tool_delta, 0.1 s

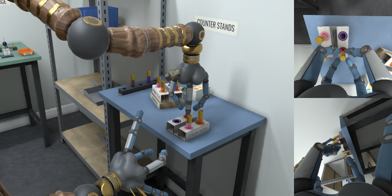R 31 548 786, 67 -1 74, -69 37 62, 40, tips 0 -30 179, 146 0 158, 0 30 179, -146 0 157. L 163 480 1007, 0 100 0, -99 0 14, 35, tips 0 27 179, 27 0 178, 0 -27 179, -27 0 179. Base. Camera 1366, 0 40 91, 100 0 0

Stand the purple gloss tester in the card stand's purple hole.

R500500500500500500501t500501500i499500500m500500500r501500500 L500500468500500500501t500500500i500500500m500499500r499500500 B500500500
